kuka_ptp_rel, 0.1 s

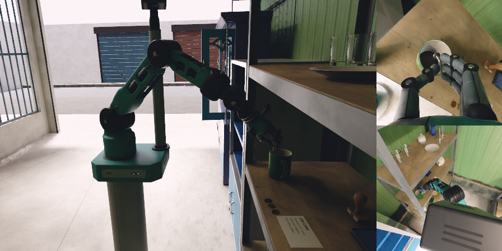R joints -61 40 86 -24 17 32, 228 635 132, -9 65 -76, 73 56 39, 2, tips 0 -6 120, 19 9 123, 0 10 123, -19 8 122. Camera 1144 401 458, -96 -7 -27, -7 100 -2

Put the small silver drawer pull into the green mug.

PTP_REL {A1 -0.53, A2 0.45, A3 -0.98, A4 0.15, A5 0.18, A6 2.37}
GRIP(0.4)
